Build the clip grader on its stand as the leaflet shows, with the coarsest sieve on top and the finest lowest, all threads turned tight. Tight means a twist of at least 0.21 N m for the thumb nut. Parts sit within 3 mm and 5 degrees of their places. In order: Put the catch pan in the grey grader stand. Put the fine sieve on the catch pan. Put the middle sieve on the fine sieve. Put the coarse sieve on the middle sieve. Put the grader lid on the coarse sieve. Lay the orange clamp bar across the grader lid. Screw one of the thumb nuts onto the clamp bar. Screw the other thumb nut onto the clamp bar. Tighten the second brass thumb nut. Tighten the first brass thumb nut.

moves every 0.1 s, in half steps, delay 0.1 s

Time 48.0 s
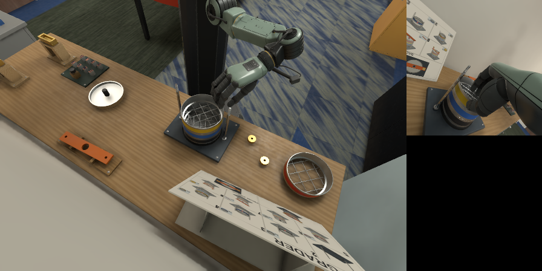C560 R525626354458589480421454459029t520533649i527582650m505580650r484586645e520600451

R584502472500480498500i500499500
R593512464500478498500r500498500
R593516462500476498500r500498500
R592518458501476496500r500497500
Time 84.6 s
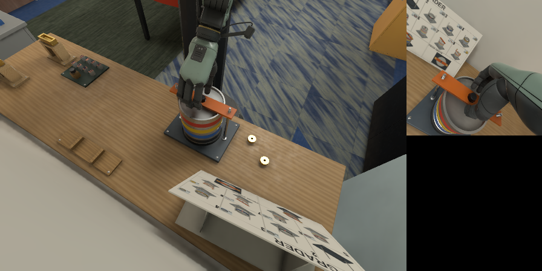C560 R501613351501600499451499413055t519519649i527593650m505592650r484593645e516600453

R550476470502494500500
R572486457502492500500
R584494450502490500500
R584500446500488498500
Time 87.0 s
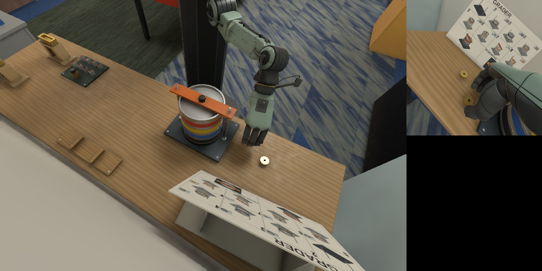C560 R551655339500600500473500404047t519523649i527589650m505590650r484590645e520599448

R500536502t500504500i500494500m500495500r500495500
R500524500t500504500i500494500m500495500r500495500
R500512500t500504500i500493500m500495500r500495500
Rt500504500i500493500m500495500r500495500
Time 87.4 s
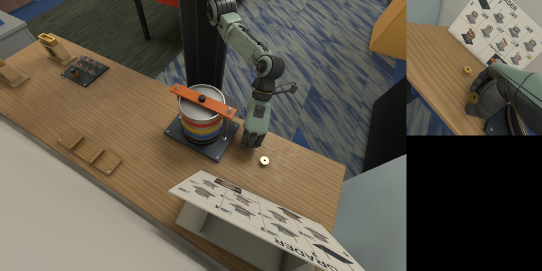C560 R551660339500600499473500404035t520527649i527581650m505583650r484584645e520599449

R500500500t500504500i500493500m500495500r500495500
Rt500505500i500493500m500495500r500495500
Rt500505500i500493500m500495500r500495500
Rt500501500i500497499m500495500r500495500
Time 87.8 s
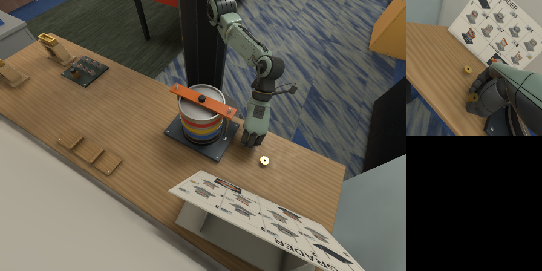C560 R551660339500600499473499404025t520532649i528573651m505578650r484577645e520599449

Rt500504499i500496498m500499499r500493500
Rt501511497i499494497m500498498r500494500
Rt501517496i499492498m500497498
Rt501516496i499492498r500498500
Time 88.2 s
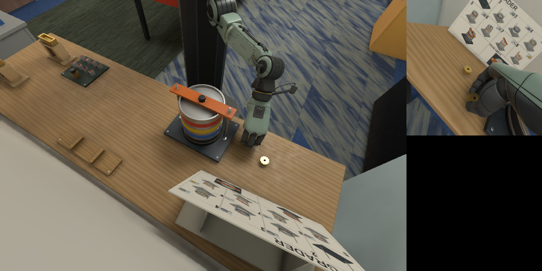C560 R551661339500600499473500404022t520533648i527572650m505577650r484570646e520599449

Ri500490497m500495498
R500498500r500499500
R500492500
R500482500
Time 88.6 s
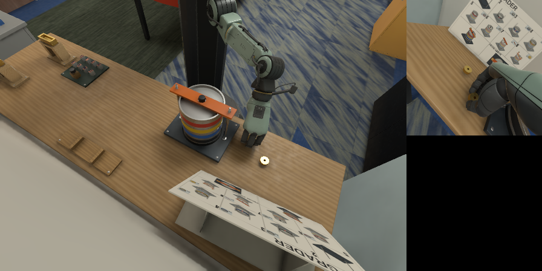C560 R551660339500600499473500404021t520534648i528572650m505577650r484569646e520599449

R500470500
R500462500
R500468500
R500478500
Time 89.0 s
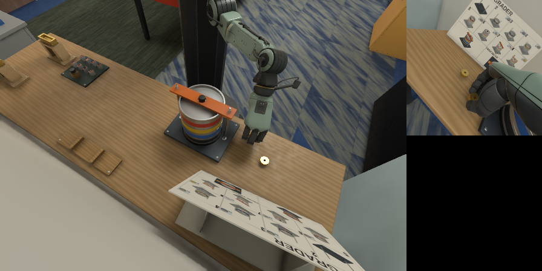C560 R551654339500600499473499404021t520534648i528572650m505577650r484569646e520599449

R500488500
hold
hold
R501490506502498500500
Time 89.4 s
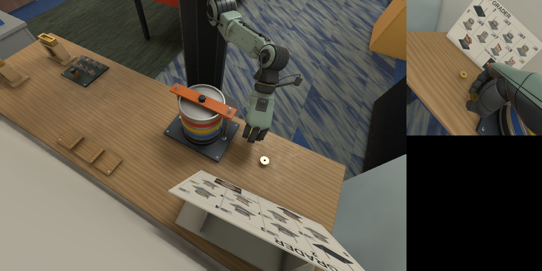C560 R551651339500600499473499404021t520534648i528572650m505577650r484569646e520599449

R501478515
R500462527500496500500
R500446537498494500500
R495430546498492500500t499514496m501494498
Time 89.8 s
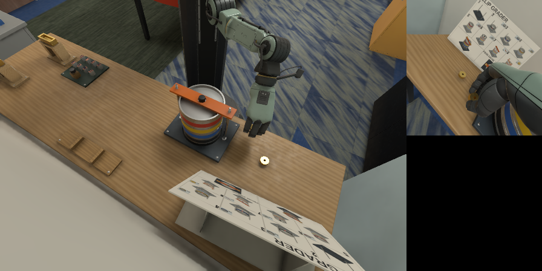C560 R551643345500600499476499403021t520534648i528572650m505577650r484569646e518600453

R489418549500490502500
R479414546500490502500
R470414542500490500500
R454418532502490499500
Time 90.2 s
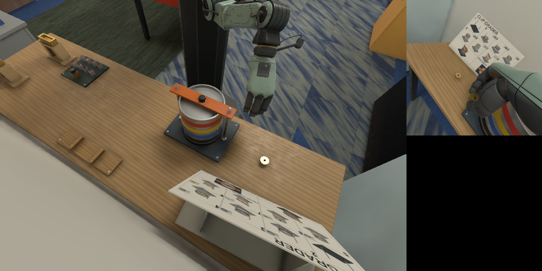C560 R547627354500600497483497402021t519534648i528571650m505577650r484569646e515600459

R439424525502490500500
R427436516502492500500
R416446509502492500500
R410458506502492500500
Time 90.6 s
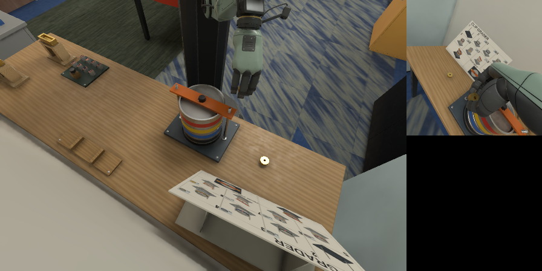C560 R533611359501600498490498401021t519534648i528571650m505577650r484569646e515600462

R409468504502494500500
R411476504501496502500
R413480504501496502500
R412480506
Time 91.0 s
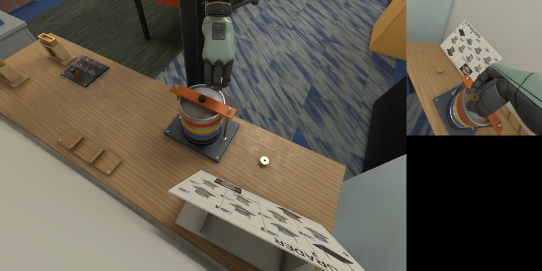C560 R511604360501600499495499400021t519534648i528571650m505577650r484569646e516600458

R410480508500496502500
R409480510
R409478510500498502500t501514497
R417484512502498500500
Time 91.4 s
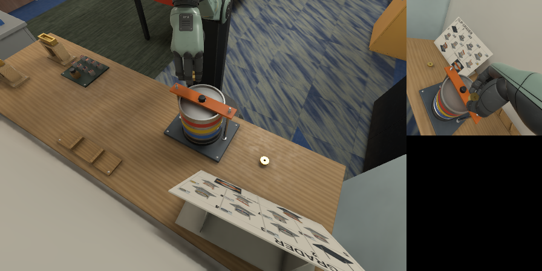C560 R493600362501600498498498400021t519534648i528571650m505577650r484569646e515600453

R439498508502498500500
R462510506
R483520502
R498520501500500502500
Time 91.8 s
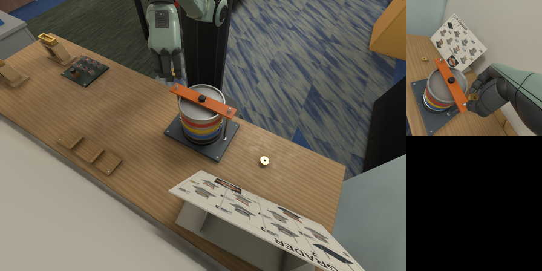C560 R481600363502600498499498400021t519534649i528571650m505577650r484569646e511599449

R502510500
hold
R500500500
hold
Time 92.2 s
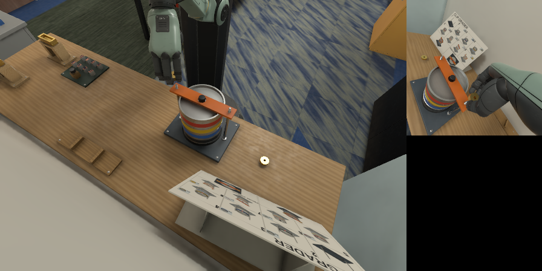C560 R481602363501600498499498400021t519534649i528571650m505577650r484569646e512600451

R500502500
R502508500
R502514500
R500520500501500502500t502515496
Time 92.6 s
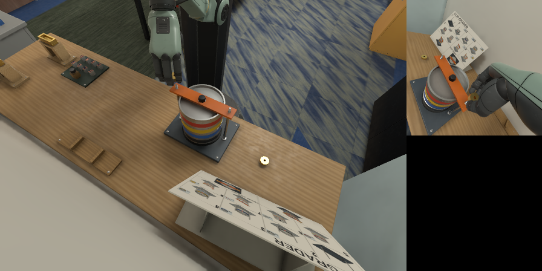C560 R481604363501600498499498400021t519534649i528571650m505577650r484569646e513600452

R500520500
R500516500
R500512500
R500508500
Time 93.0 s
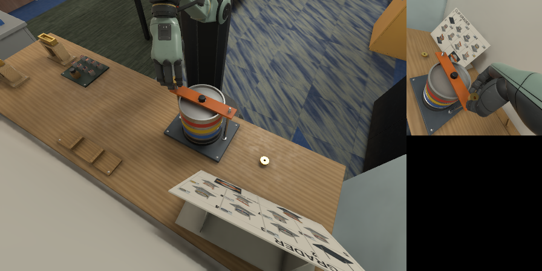C560 R481608363500600499499499400021t520534649i528572650m505577650r484569646e514600454

R500504500
R500502500
hold
hold
R500506502
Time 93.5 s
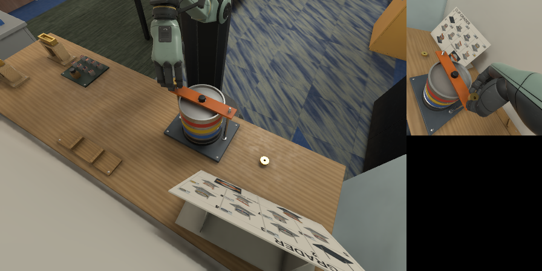C560 R481609363500600499499499400021t520534649i528572650m505577650r484569646e515600454

R500512502
R500512500
R500508500
hold
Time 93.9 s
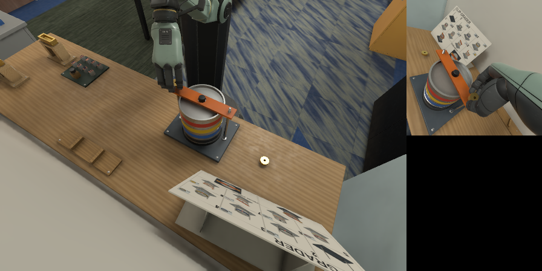C560 R481611363500600499499499400021t520534649i528572650m505577650r484569646e515600456

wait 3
R500500500t500511497i499493498m501495498
Rt500504499i500498499m500498499
R500498498t500499500i500501500m500501500
Rr500501500
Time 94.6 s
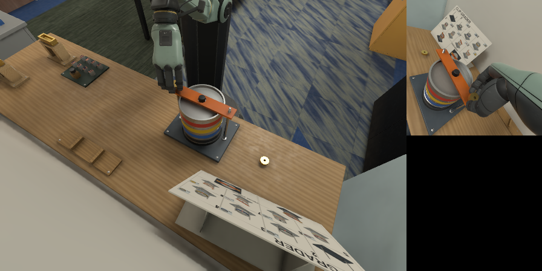C560 R481611363500600499499499400023t520533649i528573650m505578650r484569646e516600456

R499498496i500501500m500501500r500502500
R499498494t500500499i500501500m500501500r500502500
R498498491t500498500i500503500m500503500r500504500
R497498487t500496500i500508500m500506500r500508500
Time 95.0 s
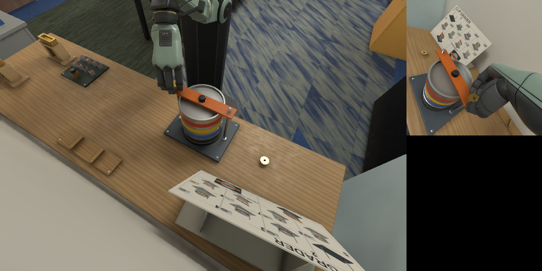C560 R481611362500600499499499400028t520529649i528574650m505579650r484571646e515600455

R497498485502500500500t500493500i500513500m500509500r500514500
R499498487t499492499i499514500m500510500
R498498489t498490499i499513500m500511500r500515500
R500498490t498490499i500509500m500508500r500513500
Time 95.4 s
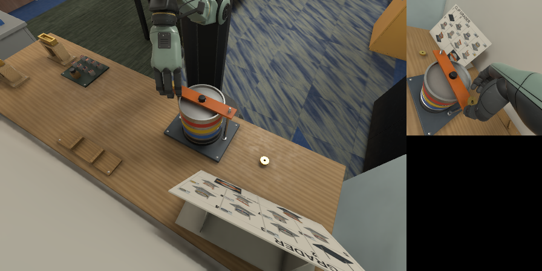C560 R481611360500600500499500400055t520517649i527591650m505592650r484587646e513600452

R512498484t499493499i500505500m500504500
R524500475t500501500
R518500467t501505501
R503500462t501508501
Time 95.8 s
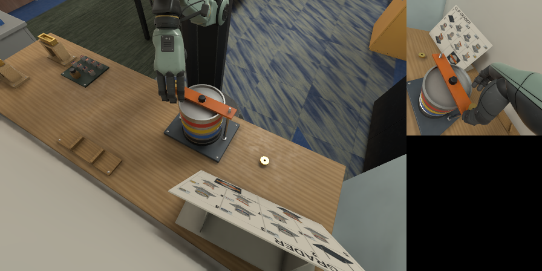C560 R484611356500600500499500400067t520509648i527595650m505596650r484596646e513600450

R484500463t499509501
R467502474t496511500
R459502492t492509500
R456502512t488505499
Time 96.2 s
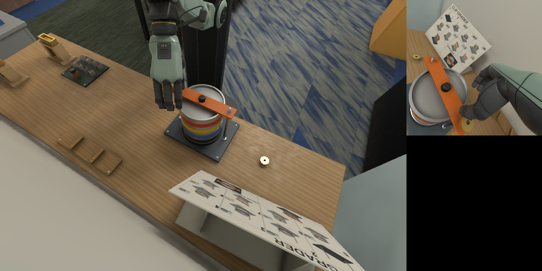C560 R481611349500600500499500400057t529520649i527595650m505596650r484596645e510599444

R467502529t489498499
R485502540t492493500
R507500541t495490500
R525502534t499489501
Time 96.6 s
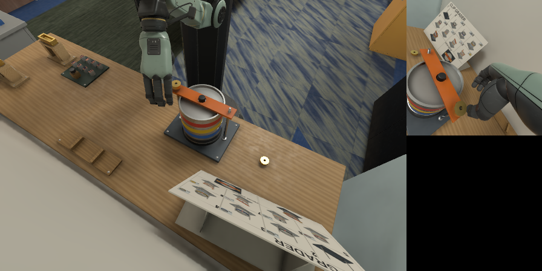C560 R476611356500600499499499400053t512523648i527595650m505596650r484596645e510599447

R535502518t504490501
R539502501t507493501
R535502483t509497501
R524502469t509502501
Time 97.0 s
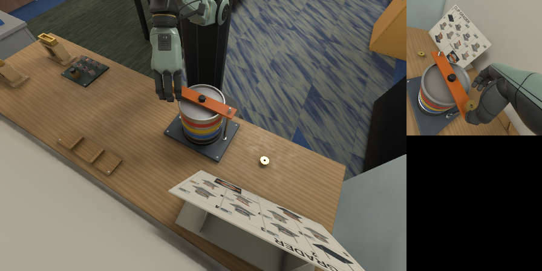C560 R483611357499600500499500400069t515508648i527595650m505596650r484596645e513600451

R505502462t507506500
R486502462t504510500
R471502475t500511500
R459500491t495510500
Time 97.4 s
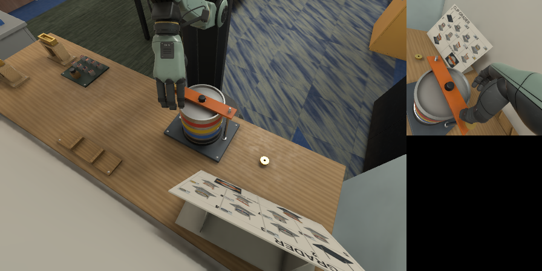C560 R483611350500600500499500400065t528511649i527595650m505596650r484596645e511599446

R457500510t492506500
R465500527t490499500
R483502539t489493500
R502502546t490487501
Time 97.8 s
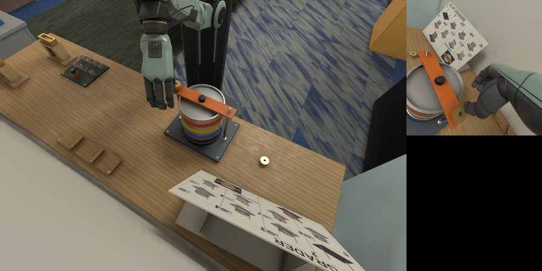C560 R475611352500600499499499400046t523530647i527595650m505596650r484596645e509599444

R522502538t495484501
R536502523t501484501
R541504501t505490501
R537502484t507496501
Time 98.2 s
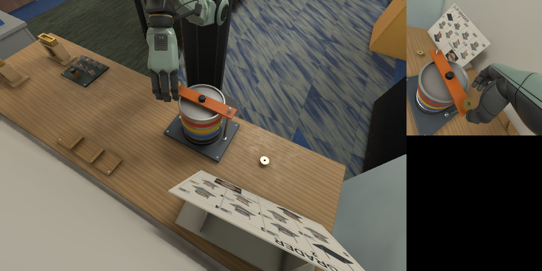C560 R480611358499600500499500400065t513512648i527595650m505596650r484596645e512600450

R521502470t506501500
R507502463t506505500
R487500466t502508500
R471500473t499511500
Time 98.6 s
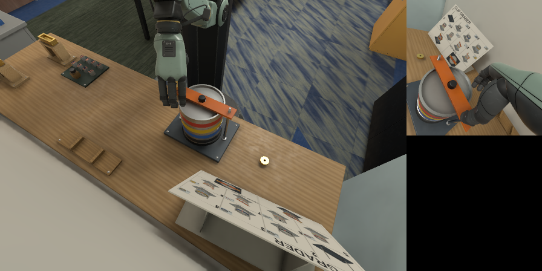C560 R484611351500600500499500400070t526506649i527595650m505596650r484596645e511599447

R460500489t494512500
R454500506t491510500
R459502525t488504500
R474502539t486495500
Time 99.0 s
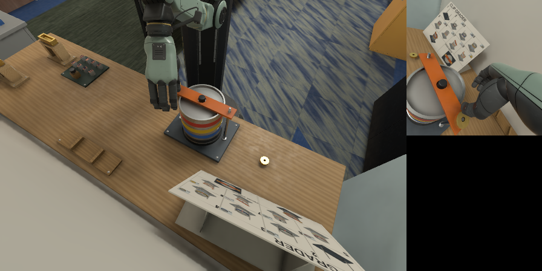C560 R476611351500600500498500400048t526529647i527595650m505596650r484596645e509599445

R498502545t487488501
R522502540t491484501
R536502523t498486501
R542502506t503490501
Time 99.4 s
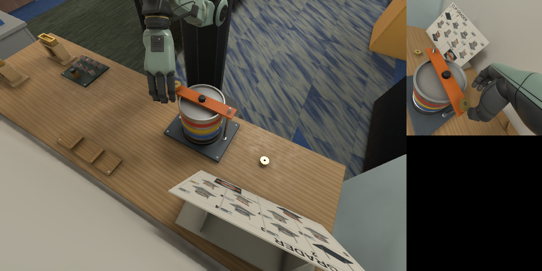C560 R479611358499600499499499400061t509515648i527595650m505596650r484596645e512600450

R534502485t506495501
R523502470t509500501
R509502463t509505501
R491502461t507511500
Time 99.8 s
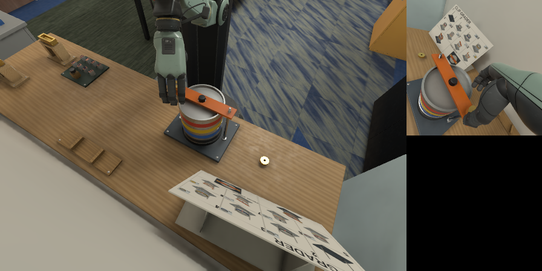C560 R484611353499600500499500400074t519502649i527595650m505596650r484596645e512599448

R472502471t502515500
R458502484t497516500
R455502506t493512500
R457502525t490506500
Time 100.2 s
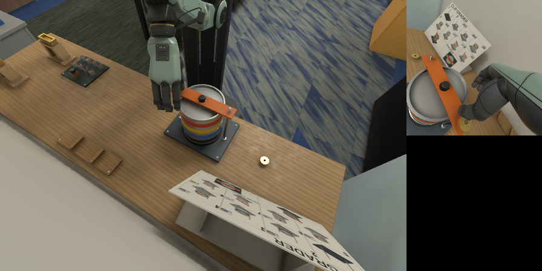C560 R478611349500600500498500400053t530524648i527595650m505596650r484596645e509599444

R477502538t487497500
R498504543500498500500t487490500
R520504539t490485501
R533502528t498484501
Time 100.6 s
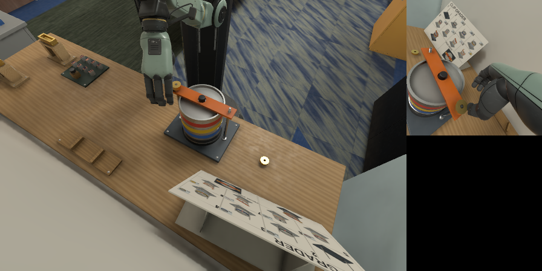C560 R476612356500600499499499400052t511525647i527595650m505596650r484596645e511599449

R525502514t503487501
R511502505t507492501
Rt508497501
Rt506502501
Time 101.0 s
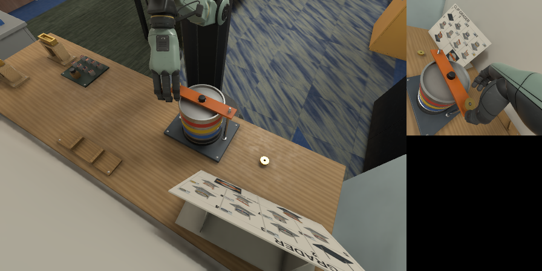C560 R480612358500600500499500400066t516511648i527595650m505596650r484596645e513600451

Rt503505501
Rt501505500
R510500494t501505500
R524502483
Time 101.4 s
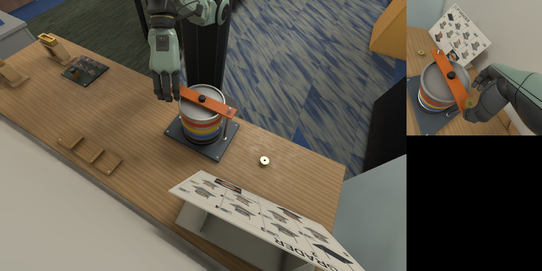C560 R480612358500600500499500400064t518513649i527595650m505596650r484596645e513600451

R526502469t502506500
R512500458t503509500
R499498452t501511500
R494500455t497512499
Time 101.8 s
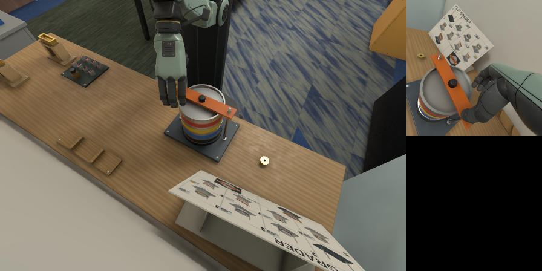C560 R484612352500600500499500400065t524512649i527595650m505596650r484596645e512599449

R495500470t495508499
Rt498500500
Rt499496501
hold
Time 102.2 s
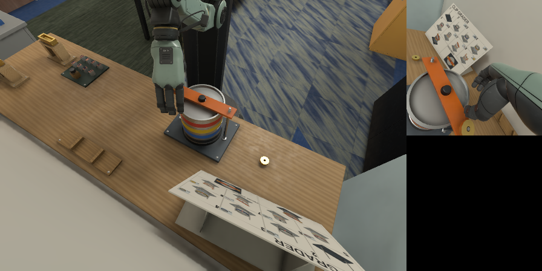C560 R483612347500600500499500400057t519519649i527595650m505596650r484596645e510599444

Rt500497500
R499494498t500500499i500499500m500499500r500499500
R498482500
R511470498
